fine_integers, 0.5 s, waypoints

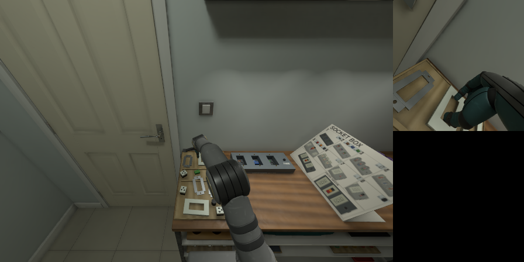R 617 146 98, 2 -2 -100, 100 -3 2, 15, tips 13 20 105, 13 59 105, 5 36 62. Base. Camera 28 159 676, 82 0 -57, 0 -100 0
61734,14612,9760,22411,21639,33,1531,1258,1966,10466,1283,5889,10535,513,3623,6206,0,0,0

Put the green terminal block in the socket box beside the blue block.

55763,15275,7634,18322,24281,-1113,1538,1241,1974,10468,1242,5903,10533,477,3661,6162,0,5,0
